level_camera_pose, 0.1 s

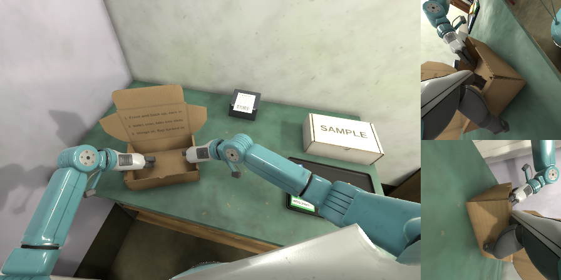R -57 588 398, -18 76 62, -98 -6 -21, 3, tips 13 37 123, 20 56 124, 6 56 123. L -261 591 346, -21 89 40, -96 -11 -26, 81, tips 15 1 124, 20 -97 125, 4 -94 126. Base. Head -15 52. Camera 615, 0 79 62, 100 0 0
R486647349482576562402494479003t500500500i500500500m500500500 L435648336479589540404489474081t500500500i500500500m500500500 B500500500 E500500

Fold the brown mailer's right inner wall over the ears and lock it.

R485649349479576561403492477000t500513495i500496498m499490495 L434649336478589540404488474079t500499500i502503501m500501500
